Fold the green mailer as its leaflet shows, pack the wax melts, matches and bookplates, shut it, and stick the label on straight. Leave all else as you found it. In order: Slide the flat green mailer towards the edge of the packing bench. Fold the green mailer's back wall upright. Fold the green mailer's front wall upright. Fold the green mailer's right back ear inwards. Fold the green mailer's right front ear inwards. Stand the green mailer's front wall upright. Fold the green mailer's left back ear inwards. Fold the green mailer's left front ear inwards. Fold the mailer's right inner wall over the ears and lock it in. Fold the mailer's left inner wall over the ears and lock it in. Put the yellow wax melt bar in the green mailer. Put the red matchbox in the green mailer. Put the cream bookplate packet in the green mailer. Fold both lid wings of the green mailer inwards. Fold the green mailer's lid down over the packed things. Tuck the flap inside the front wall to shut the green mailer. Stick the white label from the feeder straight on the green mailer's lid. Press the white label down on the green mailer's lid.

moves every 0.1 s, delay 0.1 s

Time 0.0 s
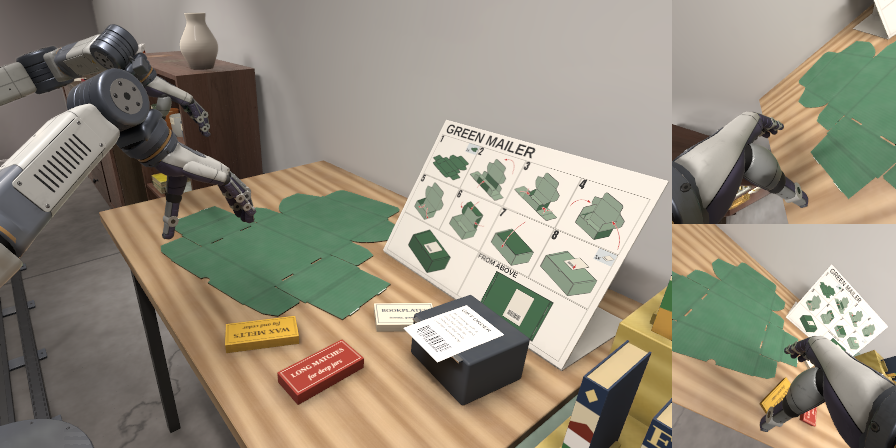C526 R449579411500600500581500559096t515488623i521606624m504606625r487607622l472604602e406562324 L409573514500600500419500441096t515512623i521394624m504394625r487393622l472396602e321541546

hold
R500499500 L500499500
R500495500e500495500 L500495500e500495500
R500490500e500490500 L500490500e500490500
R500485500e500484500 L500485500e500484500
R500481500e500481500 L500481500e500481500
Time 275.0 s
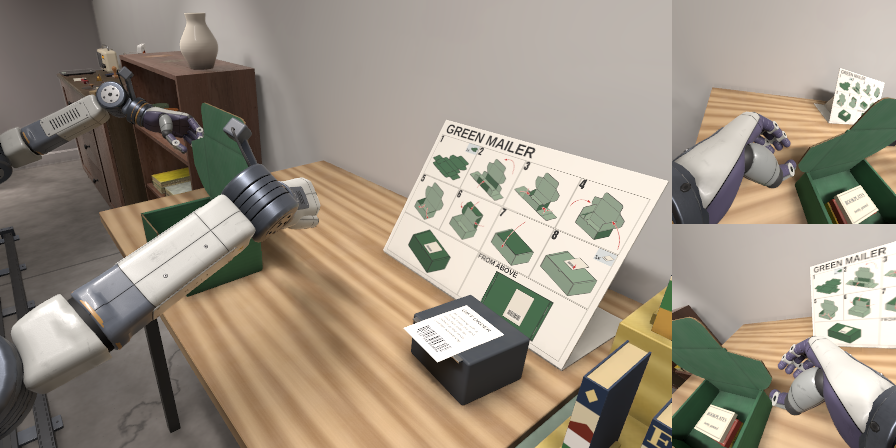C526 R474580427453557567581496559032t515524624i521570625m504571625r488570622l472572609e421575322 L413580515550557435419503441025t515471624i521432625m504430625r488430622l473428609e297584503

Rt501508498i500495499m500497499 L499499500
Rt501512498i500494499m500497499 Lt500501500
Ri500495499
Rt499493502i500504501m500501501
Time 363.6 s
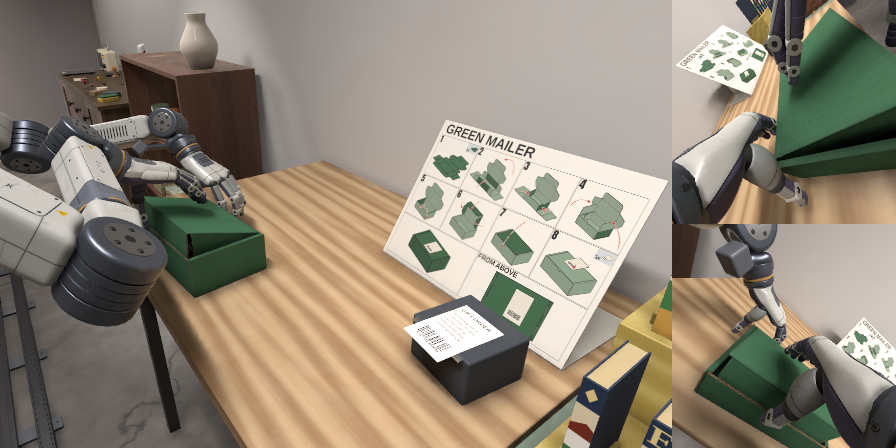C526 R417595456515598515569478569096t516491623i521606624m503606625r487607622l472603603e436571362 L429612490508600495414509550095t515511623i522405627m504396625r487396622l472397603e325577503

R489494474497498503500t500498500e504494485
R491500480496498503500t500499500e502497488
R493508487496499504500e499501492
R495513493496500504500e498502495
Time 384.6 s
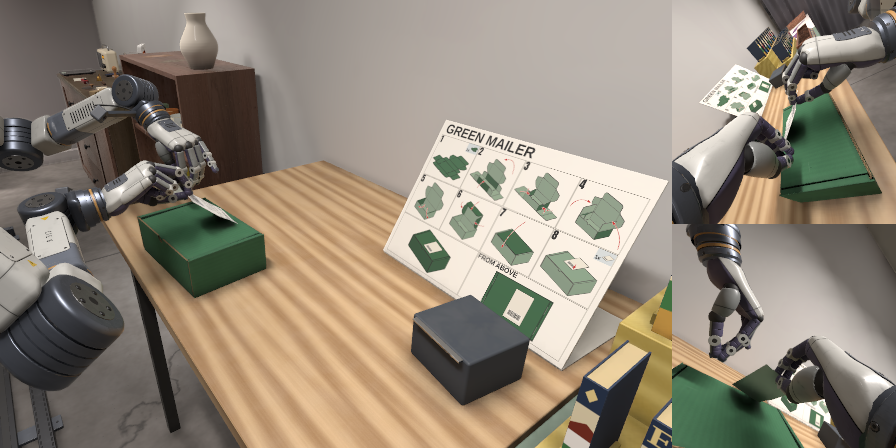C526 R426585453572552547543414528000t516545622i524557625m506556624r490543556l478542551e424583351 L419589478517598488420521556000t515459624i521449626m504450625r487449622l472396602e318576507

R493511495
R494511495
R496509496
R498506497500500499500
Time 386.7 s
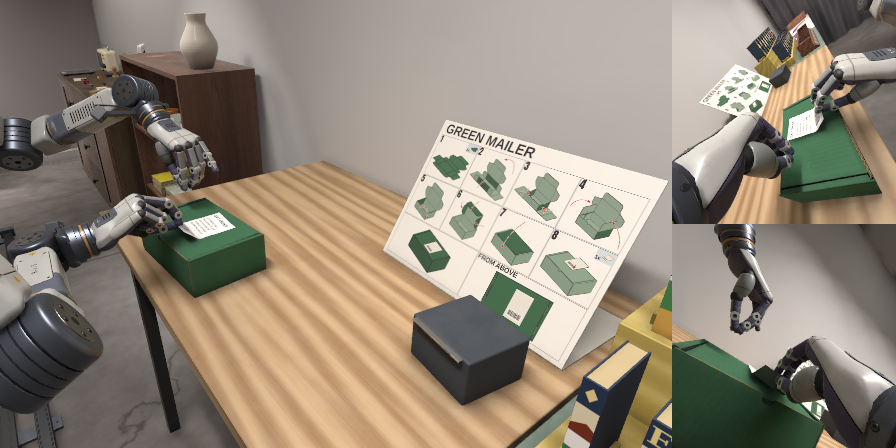C526 R422598448572550548541413528000t516546622i524557625m506556624r490543556l478542551e420586346 L419589478517598488420521556000t515459624i521449626m504450625r487449622l472396602e318576507

R501500500500498500500 L527509471
R502501500500498500500e505496500 L527509472
R501501500500498500500 L525509473
Rt501508497i498495498 L524509475
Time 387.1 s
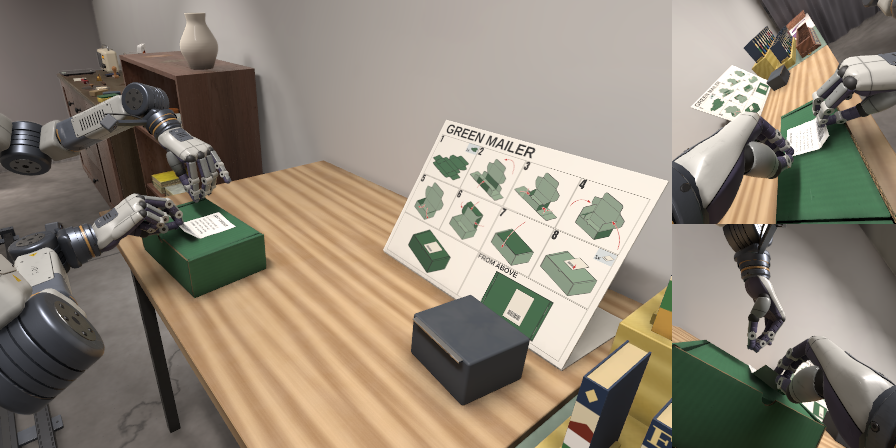C526 R422598448571550550541413529000t516546622i524557625m506556624r490543556l478542551e421585346 L429592469517598487420521556000t515459624i521449626m504450625r487449622l472396602e327577501

L518510481
L511512488
L504514495
L501514499
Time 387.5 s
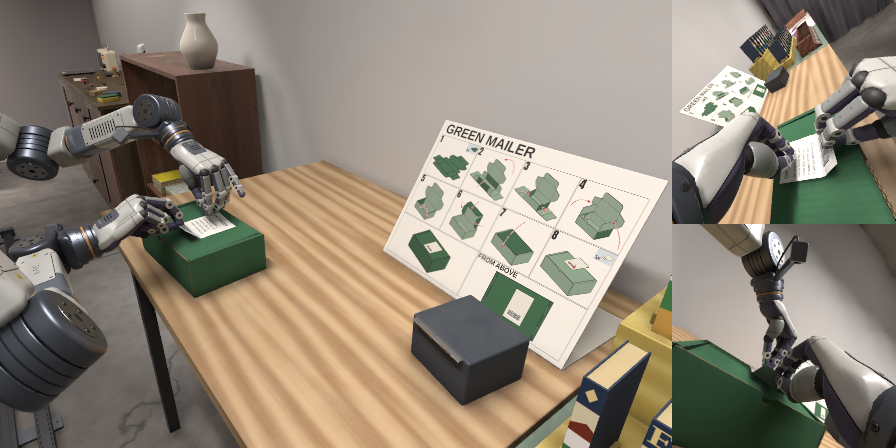C526 R422598448570550551540413529000t516546622i523557625m506556624r490543556l478542551e422584345 L436596461517598488420521556000t515459624i521449626m504450625r487449622l472396602e334578496

L500511501
R500499500t501506498i500496499m500497499 L500509500
R501498500t500502499i500499500m500499500 L500506500t501494498i499505498m500501499
R502496501t500499500i500502500m500501500 Lt501486495i499510496m500504498
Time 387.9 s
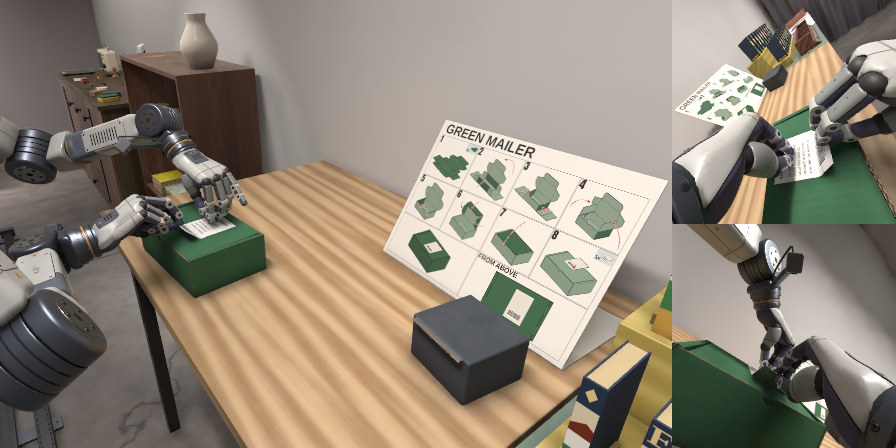C526 R422598448570550551540413529000t516545622i523556625m507557624r490543556l478542551e422584345 L437600460517598487420521556000t515458624i521448626m504450625r487449622l472396602e333580495

R502495501t500497500i500504500m500503500 Lt502480491i498514494m500505497
R502495501t500501499i500501500m500500499 Li499513494
R502496501t500500499i500502500m500502500 Lt502486493i499511495m501504498
R502496501t500495500i500506500m500505500r500500501l500500501 Lt501496498i500506498m501501500
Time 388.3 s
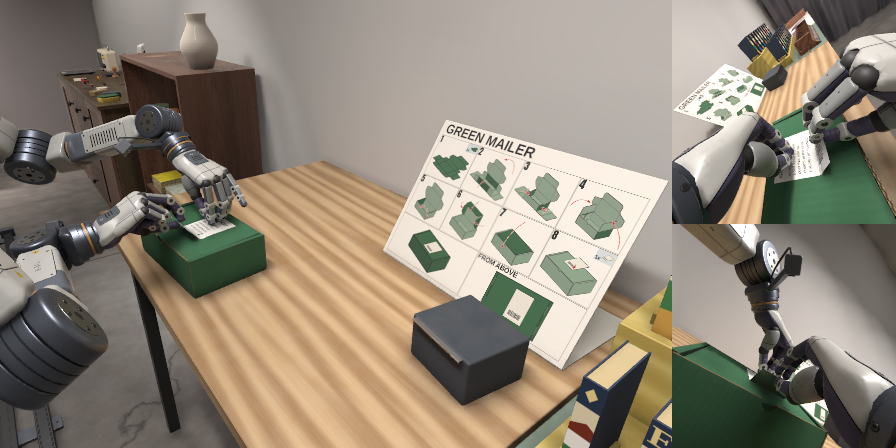C526 R423597448570550551540413529003t516541623i523559625m507559624r490543556l478542551e422584345 L436601460517598487420521556000t515455623i521448626m504451624r487449622l472396602e333580495

R502495501t499486501i500509501m500509501r500500503l501498503 Lt501498499i498504499
R501495501t499487501i500505501m500505501r500499503 Lt501489495i498509496m500503499
R495497496t499483501i501505501m500506501r500498506l501498505 Lt502483492i498513494m500504498
R489499491t499486500r500499504 Li498513494
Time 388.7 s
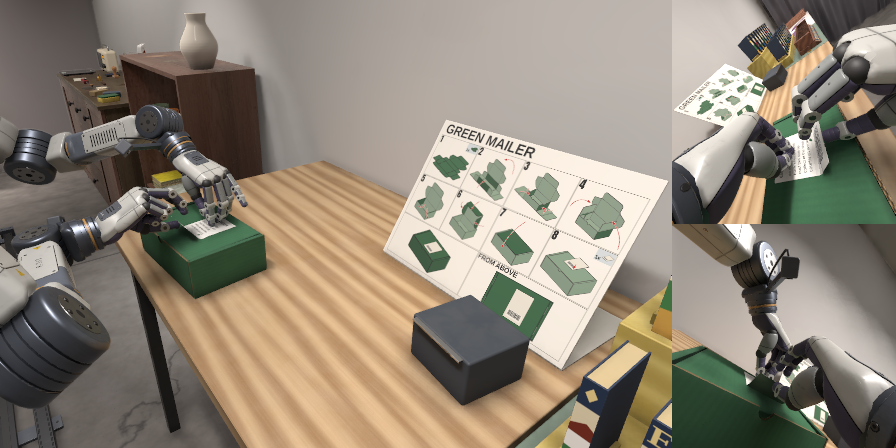C526 R423594449570550551540413529020t516531623i523566626m507566625r490542558l478540553e423583346 L437601460517598488420521556000t515455622i522448626m504451625r487449622l472396602e333580495

R484499486t499490500i501503500r500500504l500500503 Lt503483493
R482498484500499501500r500501503l500500503e496502492 Li496512495
R482504484498498503500t499500500r500500502l500500502e497500490
R486511486496498504500t500506501r500500502e498499489
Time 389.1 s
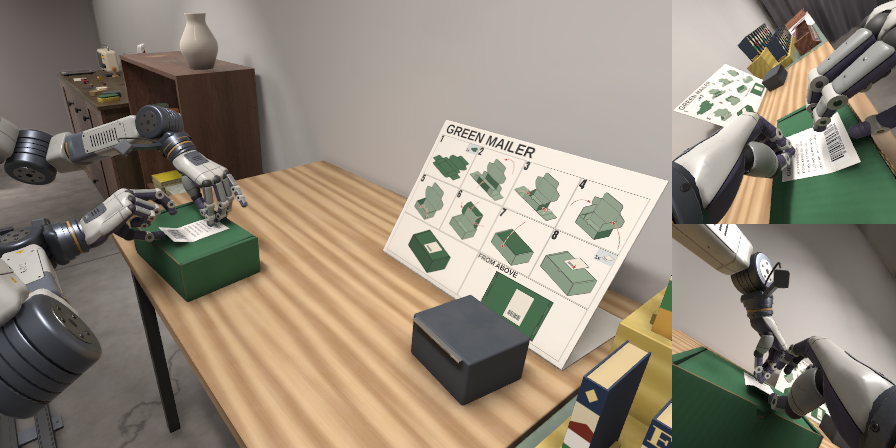C526 R418594444570550551541413529037t515517624i524569626m507569625r490541563l478539558e421585343 L437601460517598487420521556000t515454622i523449625m504452624r487449622l472396602e333580495

R491519489494496507500t500507501l501500501
R494525491492495510500t500506500r500499501
R496529493491494511500r500499501
R497528494491494511500
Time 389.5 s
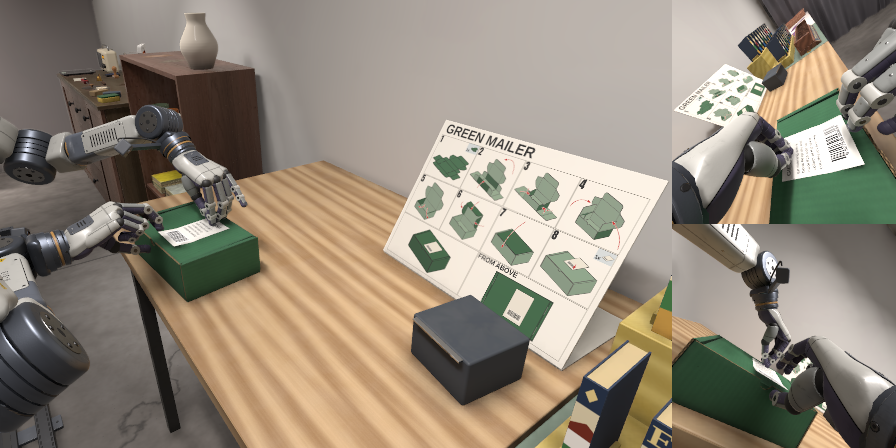C526 R413601439562560550546420538032t515523625i524569626m507569625r490541565l479539559e420583338 L437601460517598487420521556000t514454622i520447626m504452624r487449622l472396602e333580495

R500522497493496509500t500501500
R503516500494497507500
R505515502495499505500i499496499m499494499
R507515504495499504500i499494499m499491499e505497504
